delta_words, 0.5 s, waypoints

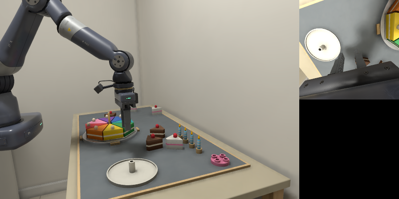R -93 222 702, 0 100 0, -35 0 94, 31. Base. Camera 348, -1 19 98, 100 5 0

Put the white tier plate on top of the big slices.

R right 24 down 55 near 112 ccw 3 B500500500
